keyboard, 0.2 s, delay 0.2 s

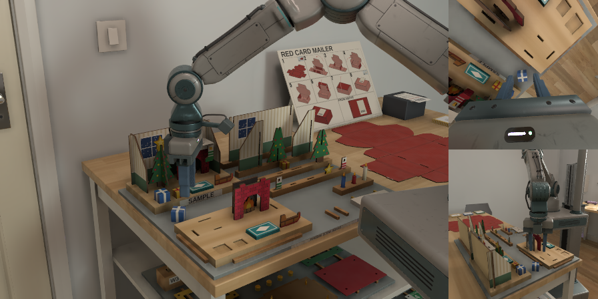R -76 454 955, 0 100 0, -16 0 -99, 42. Camera 549, 0 36 93, 100 -1 0

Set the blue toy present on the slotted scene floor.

> a4 f13 w2
